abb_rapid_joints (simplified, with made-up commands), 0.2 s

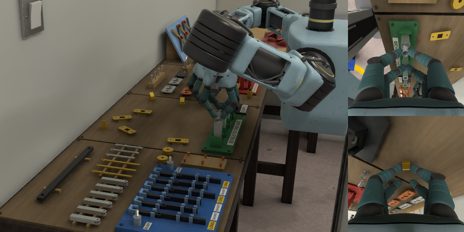R joints 101 62 -102 133 -98 92 -147, 384 -228 31, 14 -18 -98, 79 61 0, 14, tips 19 -14 131, 19 15 131, -19 16 131, -19 -16 131. L joints 127 47 -106 141 -65 66 88, 281 67 105, 0 -23 -97, 100 0 0, 8, tips 19 11 131, 19 -13 131, -19 -6 128, -19 5 128. Torso joints 587. Base. Camera 90 1297 573, 23 -90 -37, -97 -26 2
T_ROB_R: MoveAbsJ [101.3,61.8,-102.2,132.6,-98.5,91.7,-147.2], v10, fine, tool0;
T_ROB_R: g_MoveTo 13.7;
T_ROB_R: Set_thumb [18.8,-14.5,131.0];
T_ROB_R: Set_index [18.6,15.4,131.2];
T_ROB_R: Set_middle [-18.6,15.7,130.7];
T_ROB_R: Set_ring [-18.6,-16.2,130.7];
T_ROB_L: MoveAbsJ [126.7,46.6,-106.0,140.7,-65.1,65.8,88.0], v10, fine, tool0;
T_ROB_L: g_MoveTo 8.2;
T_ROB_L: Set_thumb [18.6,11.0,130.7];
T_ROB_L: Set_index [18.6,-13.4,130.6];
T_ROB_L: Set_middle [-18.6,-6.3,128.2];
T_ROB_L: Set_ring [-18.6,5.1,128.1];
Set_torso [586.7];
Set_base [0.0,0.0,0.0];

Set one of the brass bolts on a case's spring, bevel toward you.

T_ROB_R: MoveAbsJ [101.2,61.9,-102.3,132.7,-98.7,91.6,-147.2], v10, fine, tool0;
T_ROB_R: g_MoveTo 5.0;
T_ROB_R: Set_thumb [18.8,-10.3,130.9];
T_ROB_R: Set_index [18.6,10.4,131.2];
T_ROB_R: Set_middle [-18.6,12.5,130.7];
T_ROB_R: Set_ring [-18.6,-13.0,130.7];
T_ROB_L: MoveAbsJ [126.1,46.5,-106.8,141.1,-66.4,65.1,88.3], v30, fine, tool0;
T_ROB_L: g_MoveTo 0.0;
T_ROB_L: Set_thumb [18.6,-0.6,125.8];
T_ROB_L: Set_index [18.6,3.6,122.3];
T_ROB_L: Set_middle [-18.6,3.8,123.1];
T_ROB_L: Set_ring [-18.6,-4.8,122.4];
